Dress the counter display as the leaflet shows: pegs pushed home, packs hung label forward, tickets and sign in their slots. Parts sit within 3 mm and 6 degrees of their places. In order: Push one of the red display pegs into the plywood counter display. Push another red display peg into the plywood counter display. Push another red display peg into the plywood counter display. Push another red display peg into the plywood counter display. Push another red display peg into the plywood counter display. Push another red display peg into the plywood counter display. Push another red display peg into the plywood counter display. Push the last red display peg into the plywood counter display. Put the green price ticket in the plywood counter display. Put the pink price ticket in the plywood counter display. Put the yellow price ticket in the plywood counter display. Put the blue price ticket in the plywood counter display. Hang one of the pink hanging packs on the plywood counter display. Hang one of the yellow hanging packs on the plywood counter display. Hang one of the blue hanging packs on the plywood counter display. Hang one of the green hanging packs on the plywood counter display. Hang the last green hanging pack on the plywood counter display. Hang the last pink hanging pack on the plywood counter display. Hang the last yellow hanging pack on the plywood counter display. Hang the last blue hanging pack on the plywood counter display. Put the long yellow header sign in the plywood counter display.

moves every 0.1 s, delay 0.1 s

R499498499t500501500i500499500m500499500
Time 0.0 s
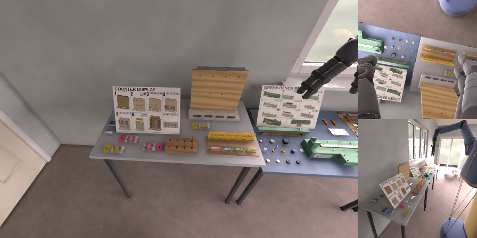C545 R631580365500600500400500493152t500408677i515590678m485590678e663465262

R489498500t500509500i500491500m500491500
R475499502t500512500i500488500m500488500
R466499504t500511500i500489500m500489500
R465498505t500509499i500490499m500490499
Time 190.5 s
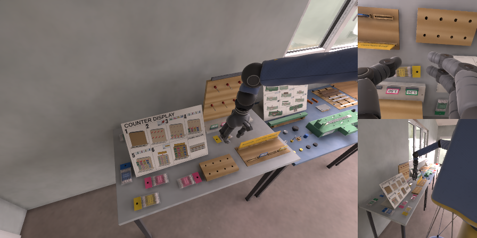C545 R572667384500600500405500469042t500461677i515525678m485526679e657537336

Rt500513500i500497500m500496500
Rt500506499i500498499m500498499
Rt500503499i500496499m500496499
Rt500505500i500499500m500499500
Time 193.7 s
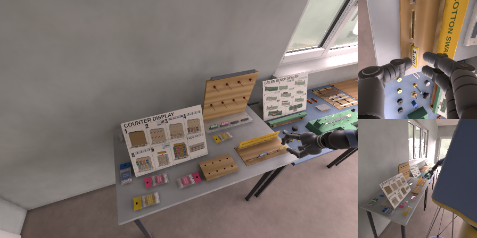C545 R656688384483585550474447580019t500479676i515520678m485520678e697560250

hold
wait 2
R498498500
hold
hold
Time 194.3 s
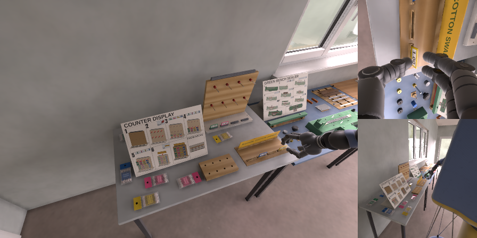C545 R656688385483585550473447580019t500479676i515520678m485520678e697560250

hold
Rt500507499i500504500m500504500
hold
Rt500507499i500504500m500504500
Rt500507499i500505500m500505500
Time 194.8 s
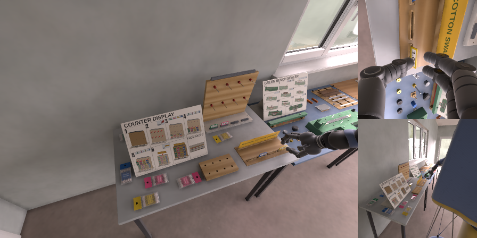C545 R656688385483585550473447580016t500484676i515523678m485523678e697560250

Rt500507499i500505500m500505500
Rt500507498i500505500m500505500
Rt500505498i500505500m500505500
Rt500503499i500505500m500505500
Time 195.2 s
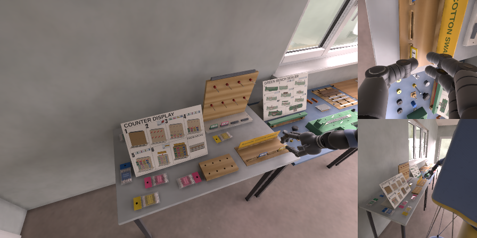C545 R656688385483585550473447580014t500492674i515528678m485528678e697560250

hold
Rt500501500
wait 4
R500498498
hold
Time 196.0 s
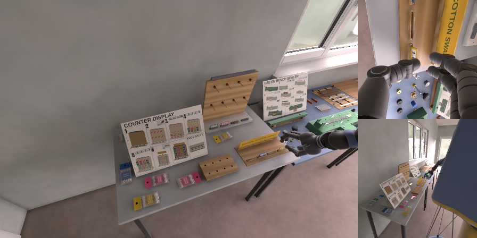C545 R656688384483585550473447580015t500494673i515532678m485532678e697560250

hold
hold
R499506499
R499513500
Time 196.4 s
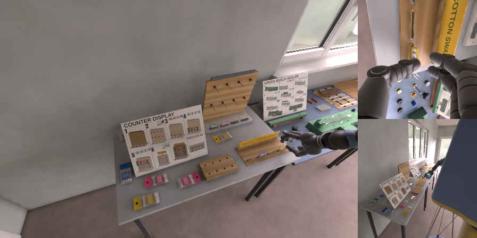C545 R656689384483585551473447580015t500494673i515532678m485532678e697560250

R499514500
R499512499
R499509499
R499507500
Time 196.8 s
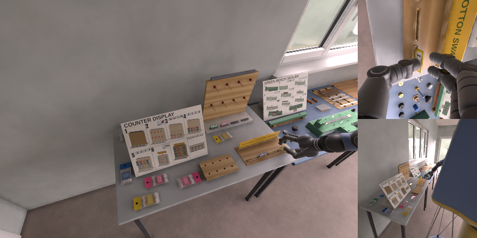C545 R656695384483585550473447580015t500494673i515532678m485532678e697561254

R499503500
hold
hold
hold
Rt500507496i500497501m500497501
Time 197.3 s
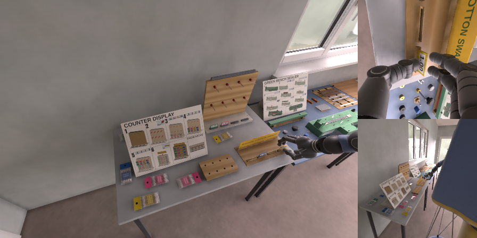C545 R656697385483585550473447580015t500494673i515532678m485532678e697561255

hold
Ri500497501m500497501
Ri500497501m500497501
Ri500497501m500497501
